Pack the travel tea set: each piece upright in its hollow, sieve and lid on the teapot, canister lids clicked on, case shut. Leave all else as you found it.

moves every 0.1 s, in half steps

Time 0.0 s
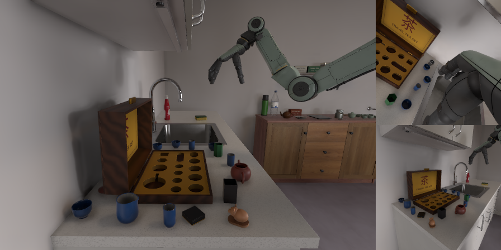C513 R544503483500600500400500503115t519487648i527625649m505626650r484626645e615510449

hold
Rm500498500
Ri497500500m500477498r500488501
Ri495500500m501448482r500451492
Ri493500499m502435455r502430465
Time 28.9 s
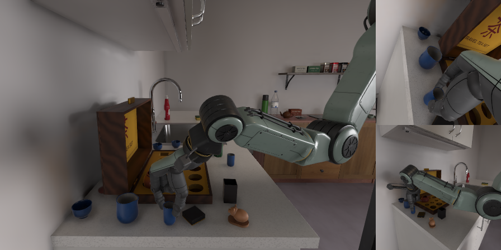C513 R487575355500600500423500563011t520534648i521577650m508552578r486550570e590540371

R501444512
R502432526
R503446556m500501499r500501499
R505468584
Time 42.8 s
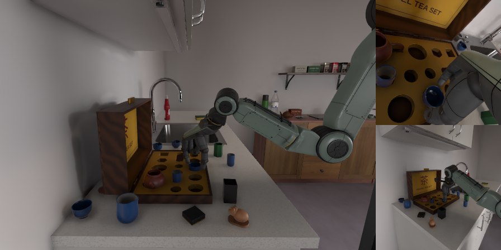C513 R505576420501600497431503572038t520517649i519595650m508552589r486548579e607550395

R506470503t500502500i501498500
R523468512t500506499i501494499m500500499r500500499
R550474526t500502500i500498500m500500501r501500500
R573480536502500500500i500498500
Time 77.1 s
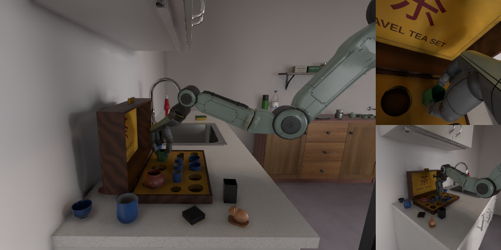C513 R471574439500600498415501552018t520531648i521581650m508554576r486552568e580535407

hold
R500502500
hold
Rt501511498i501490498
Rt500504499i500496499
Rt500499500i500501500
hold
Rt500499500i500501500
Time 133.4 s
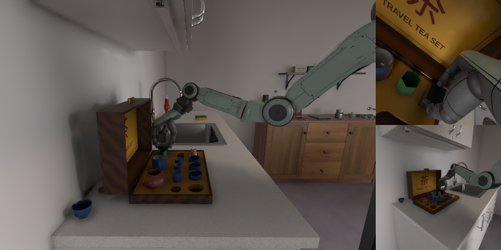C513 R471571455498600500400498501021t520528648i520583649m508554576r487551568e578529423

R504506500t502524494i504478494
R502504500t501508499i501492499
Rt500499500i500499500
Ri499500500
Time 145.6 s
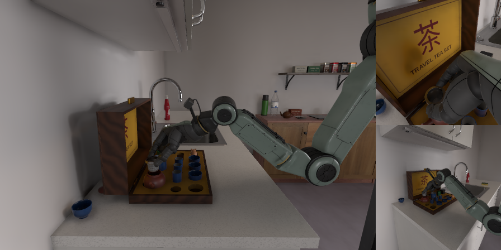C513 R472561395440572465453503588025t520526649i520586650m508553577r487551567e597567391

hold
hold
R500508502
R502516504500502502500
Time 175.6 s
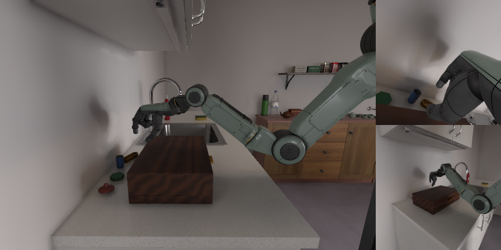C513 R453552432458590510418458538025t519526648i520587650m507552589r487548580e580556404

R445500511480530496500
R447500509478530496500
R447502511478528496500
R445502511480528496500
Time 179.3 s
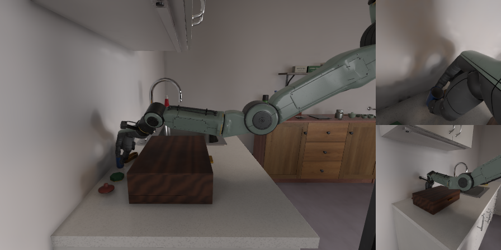C513 R430578436466594496442483580012t519534648i521577650m508552581r487549572e555531404

R500482500
R500462500m500500497r500501497
R500434500
R502412500t502512497m500501498r500501497
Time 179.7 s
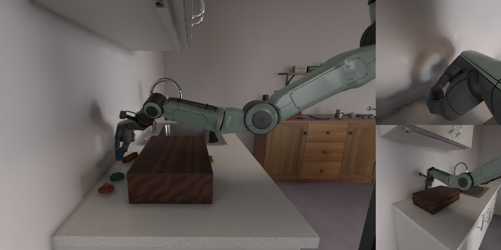C513 R430567436465594496442482580012t519534648i521577650m508552577r487550569e555530404

R504400496498500500500
R507398485
R521414462500502500500m500501499r499501499
R539436438500504498500
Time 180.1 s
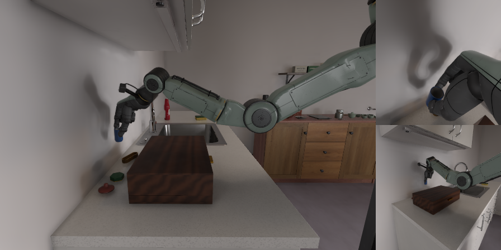C513 R433547430465594495443483581012t519534648i521577650m508554576r486551567e554529403

R549466419500504498500
R554488409498504498500
R556502407498504498500
R556502409500504498500
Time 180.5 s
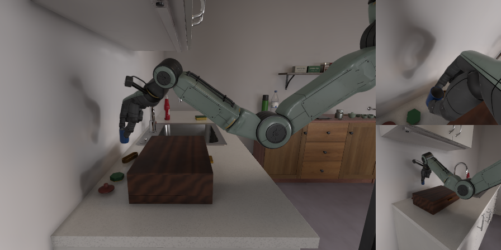C513 R445544411465593496446483582013t519534648i521577650m508554576r486551567e560538393

R556502409500504496500
R556502409498504496500
R556502409498504498500
R556502407498504498500t503513497
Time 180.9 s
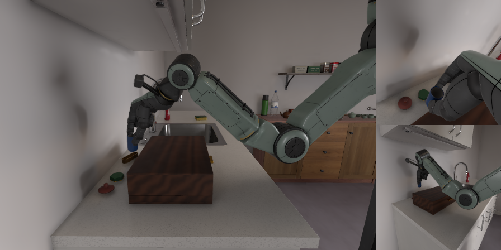C513 R456544394465594496448484584013t519534648i521577650m508554576r486551567e566544382

R556502407498504498500
R556502407500504498500
R556502409500504496500
R556504409498504498500
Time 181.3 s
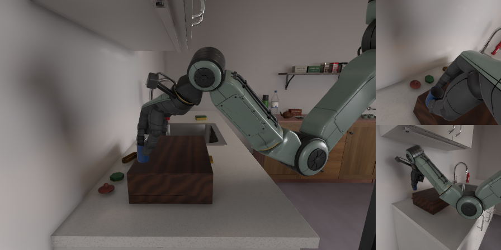C513 R470544371465594496451485586012t520534648i521577650m508554576r486551567e572548372

R553522413498504498500
R547544422
R533570445500502498500
R520592470
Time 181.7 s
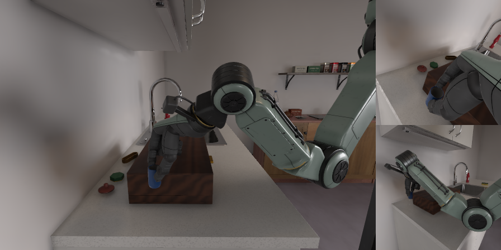C513 R479555357466594497453486587012t520534648i521577650m508554576r486551567e581553365

R507598487
R502592498
R500570502
R500544500
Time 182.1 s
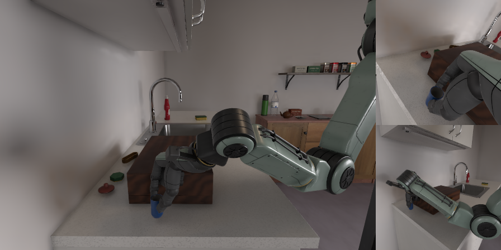C513 R480573356466594497453486587012t520534648i521577650m508554576r486551567e588559368

R502520500
hold
R500500500
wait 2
R500506500498500498500
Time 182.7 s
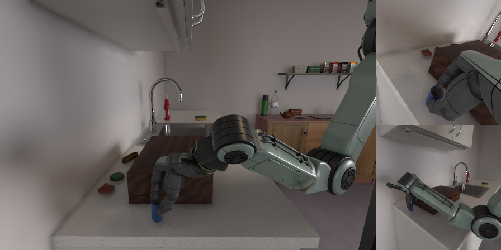C513 R480575356466594497453486587012t520534648i521577650m508554576r486551567e589559368

R500514500498500496500
R500516502
R500512502500500498500
R500506500
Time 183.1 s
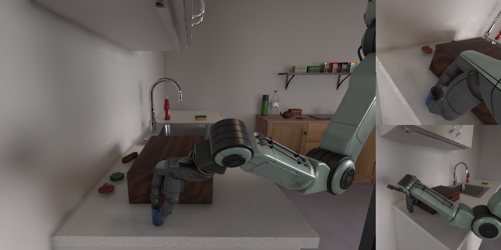C513 R480578356468595496453488587012t520534648i521577650m508554576r486551567e589559368

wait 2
Rt501506499i500494499
Rt499500500i500499500
Rt500499500i500501500
hold
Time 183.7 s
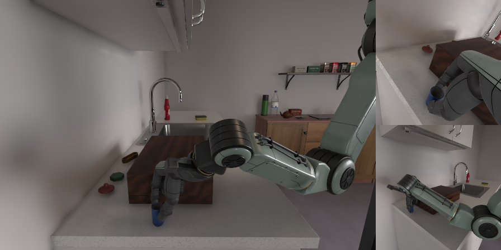C513 R480578356468595496453488587015t520532649i521579650m508554576r486551567e589559368

Rt500499500i500501500
Ri500501500
Rt500495500i499505500m500500501r500500501
Rt500493500i499507500m500499506r500498506
Rt500495500m500498509r501497508
Rm500498509r501497508
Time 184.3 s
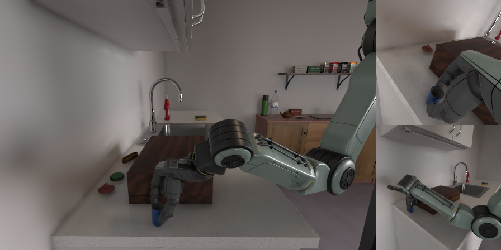C513 R480578356468595496453488587024t520526649i520585650m508553581r486549572e589559368

Rm500500507r500499507
Rm500500503
R500490500m500500503
R500472500r500500501
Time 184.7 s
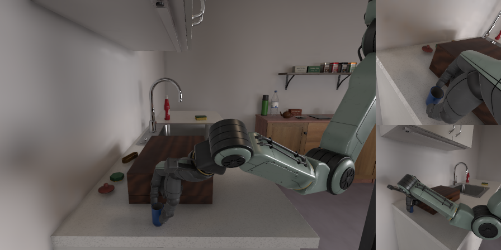C513 R480578356468595496453488587024t520526649i520586650m508552588r486548579e589559368

R500460500
R500460500
R496450502
R489430509502496500500
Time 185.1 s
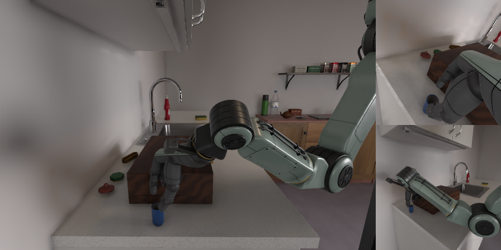C513 R480568356468595496453488587024t520526649i520586650m508552589r486548579e586557367

R470430523504490498500t500503500i500497500
R445452541507480493500t500505500i500496500
R426476555511474491500i500496500
R419492561513472493500
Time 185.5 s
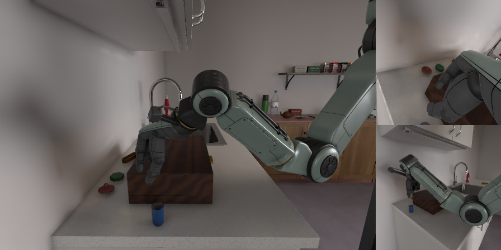C513 R469557364473596497441486579018t520530649i520583650m508552589r486548579e576550369

R417498561513470493500t500499500i500499500
R417500561511470493500t500501500i500498500
R417500561512470495500t500506499i501493499m500501498r500501498
R417502561512470495500t500501500i500499500m499501501r500500501
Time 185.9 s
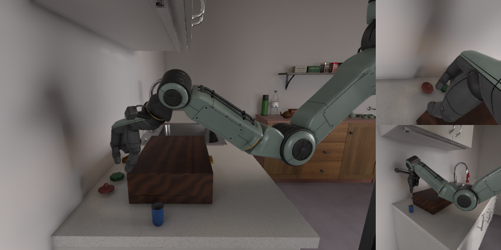C513 R451557378480598501424483562016t520532648i520581650m508552589r486548579e565542377

R419508559512472495500
R423520559512472495500
R436542548510476495500
R458564530506484497500
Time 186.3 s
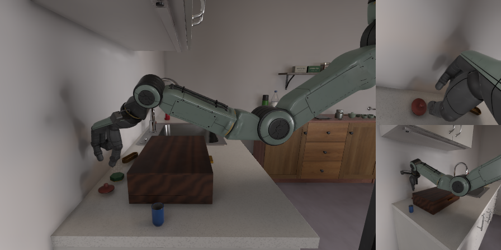C513 R435561390485599506412484544016t520532648i520581650m508553590r486548580e555531385

R479568514
R494554505502498502500
R500534500
hold
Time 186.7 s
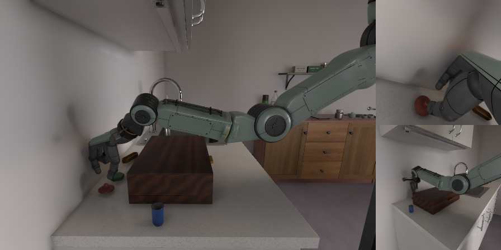C513 R432572392485599507410484541016t520532648i520581650m508553590r486548580e555531386

hold
hold
R502512500
R502524500
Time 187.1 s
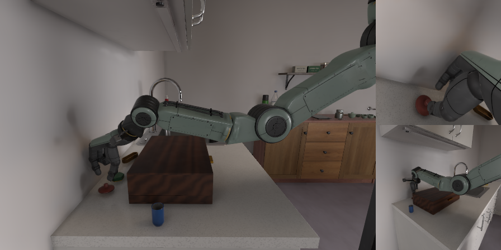C513 R432574392485599507410483541016t520531648i520581650m508553590r486548580e555531386

R502532500
R500532500
R500526500
R500518500500500502500
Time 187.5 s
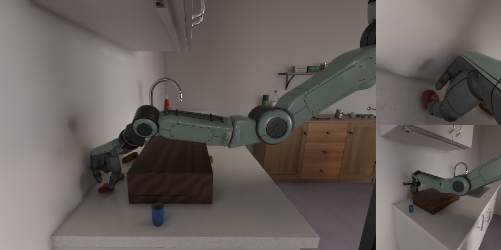C513 R432580392485599507410483541016t520531648i520581650m508553590r486548580e556532386

hold
hold
Rt500499500
Rt500502500i500497500
Rt500504500i500495500
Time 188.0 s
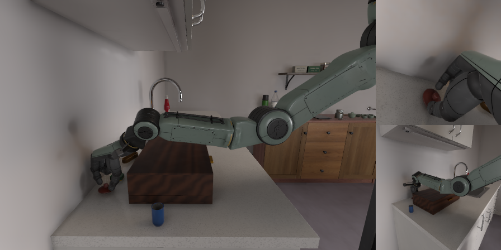C513 R432582392484598507410482541016t520531648i520581650m508553590r486548580e556533386

hold
Rt500504500i501495500
Rt500504500i501495500
Ri501495500
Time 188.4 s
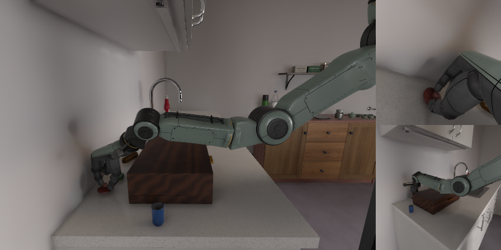C513 R432582392484598507410482541009t520536649i521575650m507553590r486548580e556533386

Rt500504500i500495500
Rt500503499i500496499m500500499r500500499
Rt501508497i501492497m501500496r500500497
Rt501512496i502488495r500500496
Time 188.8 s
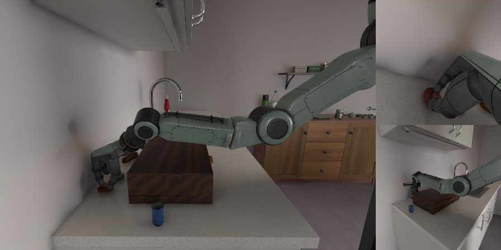C513 R432581392484598507410482541004t520539648i521571650m508553588r486548579e556533386

Rm500500496
Rt500508498m500500496r500500496
Ri501492498m500500496
Rm500500496r500500497
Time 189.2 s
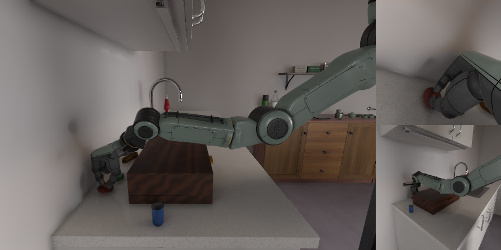C513 R432581392484598507410482541000t520542647i522569649m508553583r486548574e556533386

Rm500500496r500501497
R500494500
R500476500t501508498i502491497m500500497r500501497
R501452490t501509498m500500497r500501497
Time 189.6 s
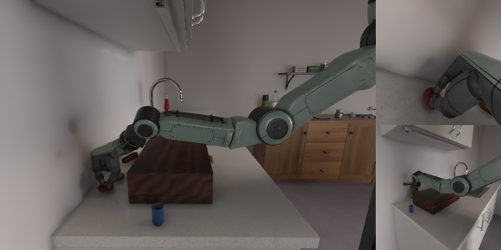C513 R432579392484598507410483541000t520542647i522569649m508553579r486549571e556533386

R503432470
R509438443i501491497m500501498r500501498
R517464416500500498500
R536488409t502509497r500502499
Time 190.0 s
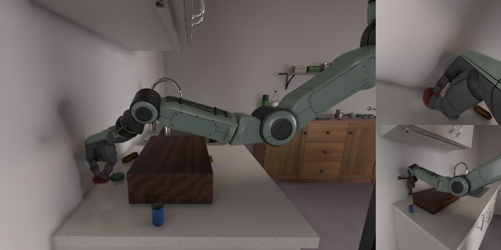C513 R434568383484598507410482541000t520542648i522569649m508554577r486550568e556532380

R559498417
R576504429
R587506440
R584518449
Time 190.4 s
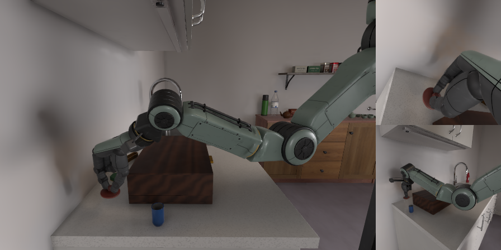C513 R447568365484598507410483541000t520542648i522569649m508554576r486552568e567544373

R571536458
R548546470
R521546488
R506532497
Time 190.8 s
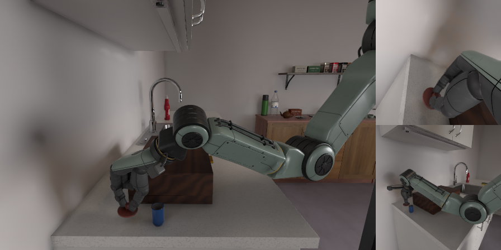C513 R461576357484598507410483541000t520542647i522569649m508554576r486552568e577552371

R500514502500500498500
hold
hold
hold
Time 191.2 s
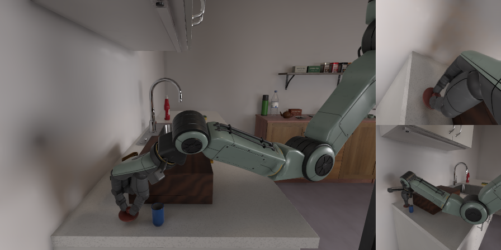C513 R461578357485599507410483541000t520542647i522569649m508554576r486552568e577552371

R500506500500500498500
R500514500
R500516500500500498500
R500512500
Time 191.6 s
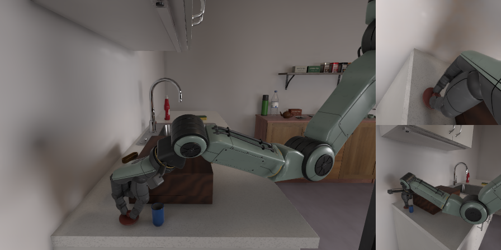C513 R461581357487599507410485541000t520542647i522569649m508554576r486552568e577552371

hold
hold
Rt501507498i501493498
R500502500t500502499i500498499
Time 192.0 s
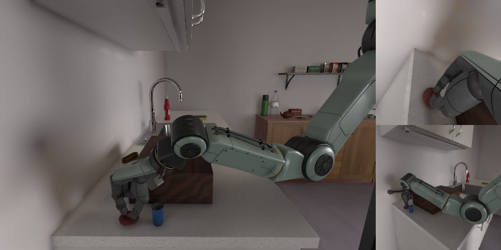C513 R461581357486599507410485541000t520542647i522569649m508554576r486552568e577552371

Rt500499500i500501500
hold
Rt500499500
Rt500498500i500501500
